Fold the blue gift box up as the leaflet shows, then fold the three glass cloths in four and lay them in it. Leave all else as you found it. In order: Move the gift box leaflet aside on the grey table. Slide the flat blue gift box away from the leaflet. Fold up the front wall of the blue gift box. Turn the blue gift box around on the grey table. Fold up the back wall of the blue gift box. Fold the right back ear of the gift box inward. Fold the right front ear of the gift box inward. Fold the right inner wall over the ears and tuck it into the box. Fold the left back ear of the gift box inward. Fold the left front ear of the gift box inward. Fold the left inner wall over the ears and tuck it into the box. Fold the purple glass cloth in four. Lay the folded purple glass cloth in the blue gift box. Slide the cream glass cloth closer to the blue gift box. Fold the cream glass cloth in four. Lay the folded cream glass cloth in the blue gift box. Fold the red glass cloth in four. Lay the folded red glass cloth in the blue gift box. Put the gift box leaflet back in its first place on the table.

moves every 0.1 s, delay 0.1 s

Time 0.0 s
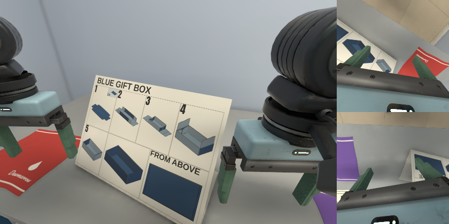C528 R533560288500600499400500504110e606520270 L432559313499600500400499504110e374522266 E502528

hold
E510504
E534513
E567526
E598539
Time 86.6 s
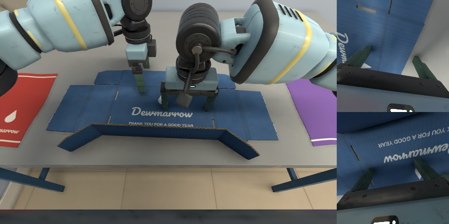C556 R509592314500600501400500504105e584545294 L477592344500600493504507600109e418540299 E500556

L500500500500500500500
hold
L500500501
hold
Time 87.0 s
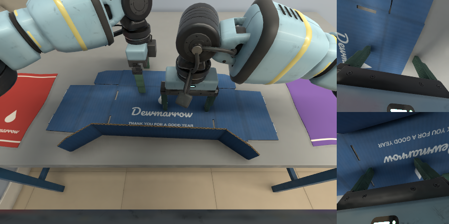C556 R509592314500600501400500504105e584545294 L477592344500600493504507600109e418540298 E500556

hold
hold
hold
R500510498
R500511498
R500512498
hold
R500513498
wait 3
R500512498
hold
hold
L500501500500499500500
L500501498
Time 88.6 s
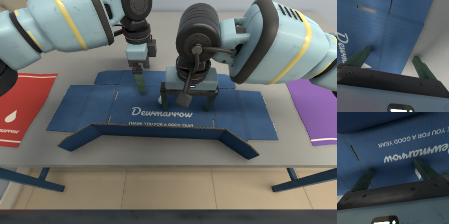C556 R509592314500600501400500504105e583545295 L477592344500600493504507600109e418540299 E500556

L500500497
L500500497
L500501497
L500501497
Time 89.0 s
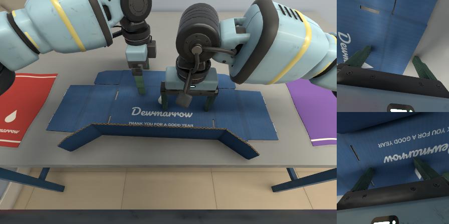C556 R509592314500600501400500504105e583545295 L477592343500600494503506600109e417540298 E500556

L500500497
L500500497
L500501497
L500501496499500500500
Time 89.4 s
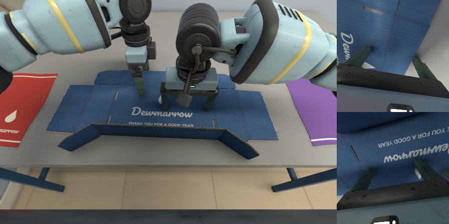C556 R509592314500600501400500504105e584545295 L477592341500600494503506600110e416540298 E500556

L500501501499500500500
hold
hold
hold
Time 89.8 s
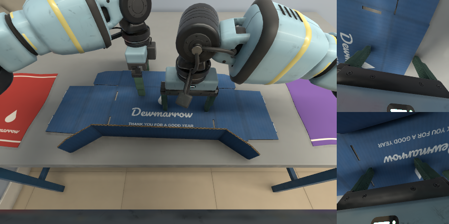C556 R509592314500600501400500504105e583545295 L477592341500600493503507600109e416540298 E500556

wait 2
L500501500
L500501498
L500501496
L500500496
L500500498
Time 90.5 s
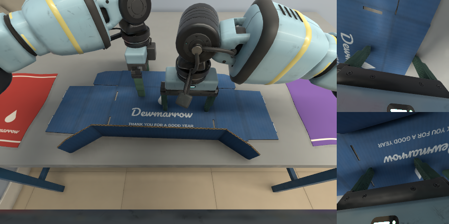C556 R509592313500600500400500503105e583545295 L477592341500600494503506600110e415540298 E500556

hold
L501501499
hold
L501500498
L501499498
L501497498
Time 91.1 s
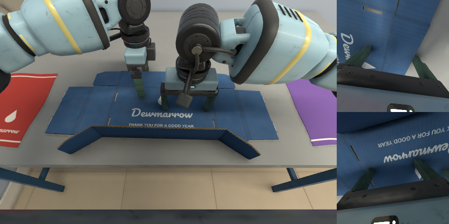C556 R509592313500600500400500503105e584545295 L477592340500600494503506600110e415540298 E500556

L501495498
L501494498
L501492498
L501491498
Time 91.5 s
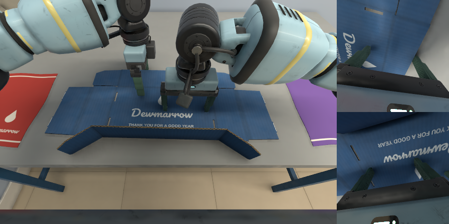C556 R509592313500600500400500503105e584545295 L477590340500600494503506600110e415540298 E500556

L500491498
L500491499
L500491498
L500492495
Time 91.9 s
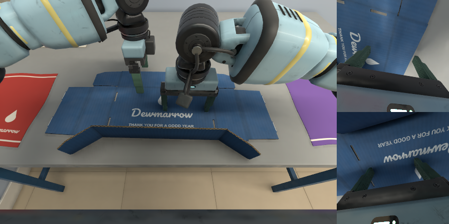C556 R509592313500600500400500503105e583545295 L477586339500600493503507600109e415538298 E500556

L500492494
L500493495
L500495496
L499496496
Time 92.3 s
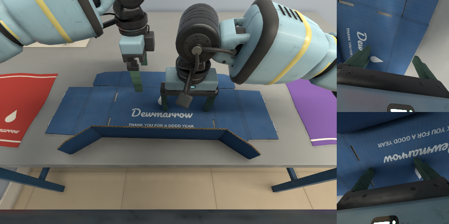C556 R509592313500600500400500503105e583545295 L477582336500600493503507600109e413536298 E500556

hold
L500500499
hold
hold
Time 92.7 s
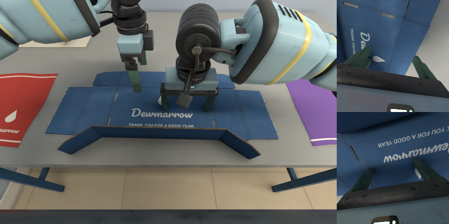C556 R509592313500600500400500503105e583545295 L477580335500600493503507600109e412536297 E500556

hold
L499491499
L496480497
L489473493501501501500
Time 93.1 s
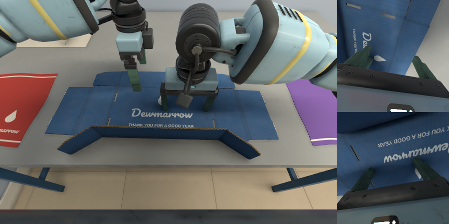C556 R509592313500600500400500503105e583545295 L477577334500600493503507600109e412535297 E500556

L480473489502501501500e478480491
L470481486503500500500e467478486
L463491483504500500500e458488481
L460497482505500500500e457499479
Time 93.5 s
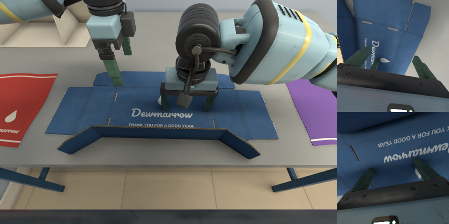C556 R509592313500600500400500503105e583545295 L466568328499600497504503600109e403527294 E500556

L460497483505500500500e459501477
L461498483505500500500e459500473
L462498481505500500500
L464498478505500500500
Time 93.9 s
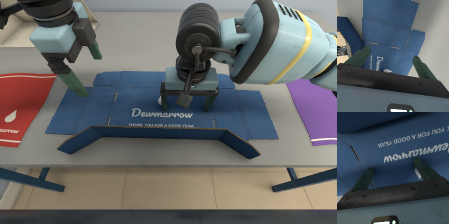C556 R509592313500600500400500503105e584545295 L449566320500600506504494600109e384527283 E500556

L467499474505500500500
L470500470505500501500
L474500469504500501500
L480500475503500500500
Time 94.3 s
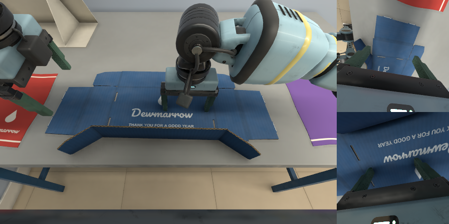C556 R509592313500600500400500503105e584545295 L435566308500599514504486599109e369529269 E500556

L486501483502500500500
L493501493
hold
hold
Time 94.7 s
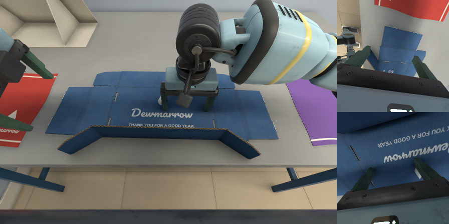C556 R509592314500600500400500503105e584545295 L429566301500599517504483598109e362530260 E500556

hold
hold
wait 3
R500511498500503500500
R501509496500507500500
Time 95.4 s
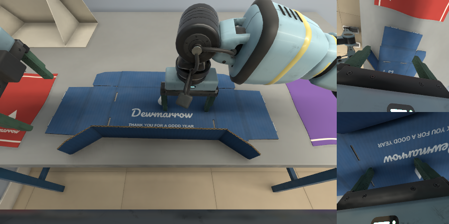C556 R509592313500600501400500503105e583545295 L429566301500599517504483599109e362530260 E500556

R501507492499513501500 L500501501
R501507490499517501500
R500506488499519500500
R500506487499520500500
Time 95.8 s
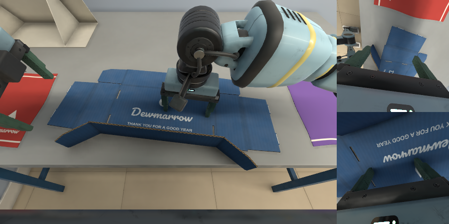C556 R509592310500600500402500521105e584546294 L429566301500599517504483599109e362530259 E500556

R499506488500519501500
R498505489500519501500
R497505489499519501500
R496505489500519501500
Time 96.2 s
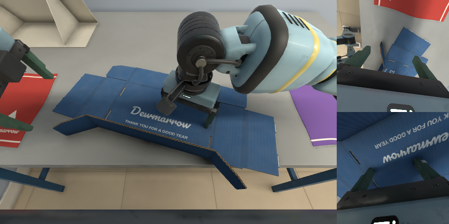C556 R509592305500600500412500547105e584546294 L429566301500599517504483599109e362530259 E500556

R496505490500519500500
R495505490500519500500
R495505490500519501500
R494505491500518501500
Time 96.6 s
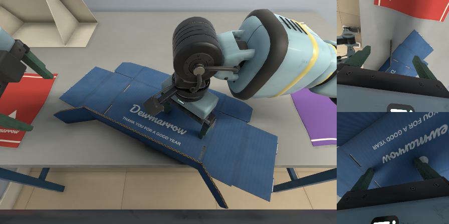C556 R507592301501600500428500569105e583547294 L429566301500599517504483599109e362530259 E500556

R493505492500518500500
R493505492500519500500
R493505492500519501500
R492505493500519501500
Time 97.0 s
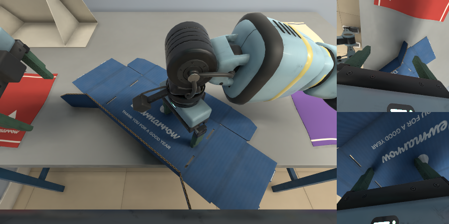C556 R504592298501600500448500586105e580548295 L429566301500599517504483599109e362530259 E500556

R491505494500519500500
R491505494500519500500
R490505495500519500500
R490504496500519501500
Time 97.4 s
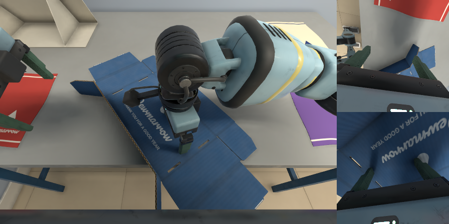C556 R501592296500600500473500596105e577549296 L429566301500599517504483599109e362530259 E500556

R490504497500519501500
R490504497500519500500
R490504498500519500500
R489504499500519500500
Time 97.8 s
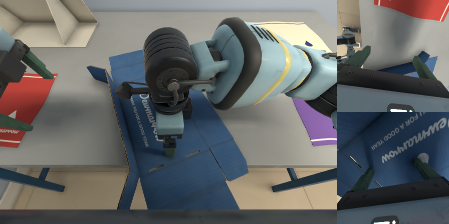C556 R496592294500600500499500600105e573549297 L429566301500599517504483599109e362530259 E500556

R489505501500520500500
R489505501500519500500
R489504502500519500500
R489504502500519500500
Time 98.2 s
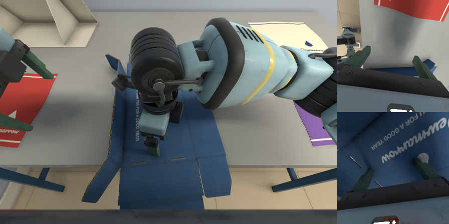C556 R492592295500600500526500596105e568550297 L429566301500599517504483599109e362530259 E500556

R489505503500519501500
R490505504500519501500
R490505505499520500500
R490505505499520500500
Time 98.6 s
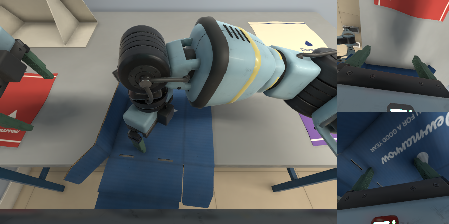C556 R487592296500600500551500586106e564550298 L429566301500599517504483599109e362530260 E500556

R490505506499519501500
R491505507499518501500
R491505507500518501500
R491505508499518501500
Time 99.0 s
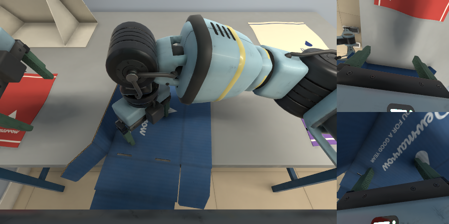C556 R483592299500600500573500569105e560551298 L429566301500599517504483599109e362530260 E500556

R492505508499519501500
R492505508500519501500
R493505509500518501500
R494505510499518501500
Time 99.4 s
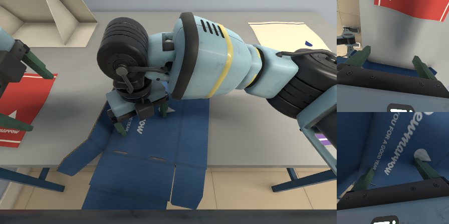C556 R480592302500600500589500547106e556551298 L429566301500599517504483599109e362530259 E500556

R495505511499519501500
R495505511500519501500
R496505512500518501500
R497505512500518501500
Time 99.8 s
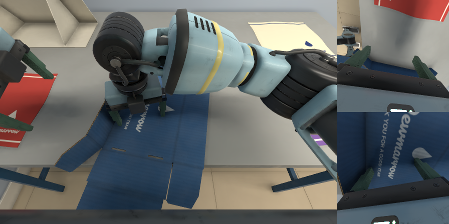C556 R478592306500600500598500521105e554551298 L429566301500599517504483599109e362530260 E500556

R498505510500516501500
R499505508500512501500
R499505506500508501500
hold
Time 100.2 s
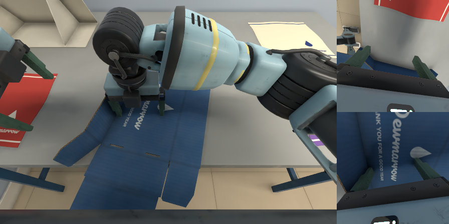C556 R478592310500600500600500501105e552551297 L429566301500599517504483599109e362530259 E500556

hold
hold
R501499501e504494501 L501500503499496500500
R502492501e506485502 L502501505499492499493
R505483500e508483502 L504501506498489499500
